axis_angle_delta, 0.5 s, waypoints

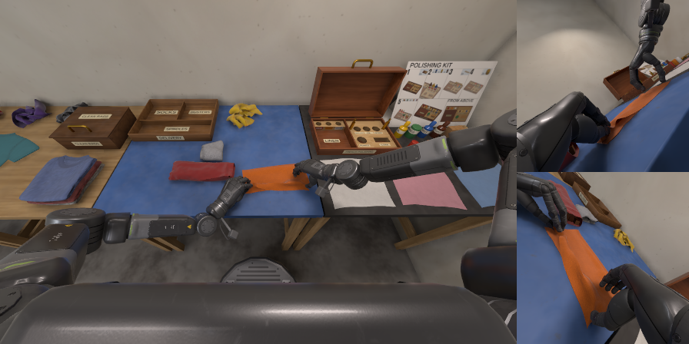R 448 -178 30, 13 10 -99, 77 62 16, 48, tips 15 15 124, 21 79 126, 4 78 125, -13 79 122, -28 81 109. L 423 36 23, 65 -49 -58, -46 35 -82, 0, tips 14 -40 125, 20 -48 125, 5 -49 127, -13 -47 121, -27 -49 110. Base. Head 0 54. Camera 67 0 624, 58 0 -82, 0 -100 0

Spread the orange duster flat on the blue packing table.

right position: -0.1 0.0 -0.2; rotation: -0.27 0.19 0.94 1.2; gripper: 4.8; thumb: 0.0 0.0 0.0; index: 0.0 0.0 0.0; middle: 0.0 0.0 0.0; ring: 0.0 0.0 0.0; little: 0.0 0.0 0.0
left position: 0.0 0.0 0.0; rotation: 0.31 -0.91 -0.26 0.1; thumb: 0.3 -2.3 -0.9; index: 0.0 1.3 -0.5; middle: 0.0 0.9 -0.4; little: 0.0 0.0 0.0
base: 0.0 0.0 0.0
